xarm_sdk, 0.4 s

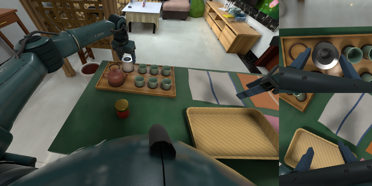R 409 -314 169, 24 24 -94, 70 -71 0, 65. L 663 161 80, 24 -7 -97, -26 -97 0, 76. Base. Head 8 50. Camera 106 11 458, 64 9 -76, 14 -99 0
right.set_servo_cartesian([409.0, -314.5, 169.5, -180.0, -19.8, 44.5])
right.set_gripper_position(501)
left.set_servo_cartesian([662.6, 160.6, 79.6, 179.7, -14.7, -15.0])
left.set_gripper_position(587)
base.move(0.0, 0.0, 0.0)
head.move(8.0, 49.9)

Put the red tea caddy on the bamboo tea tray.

left.set_servo_cartesian([663.1, 160.7, 84.7, 179.7, -14.7, -15.0])
left.set_gripper_position(598)
base.move(-0.1, 0.0, 0.0)
head.move(8.0, 49.7)
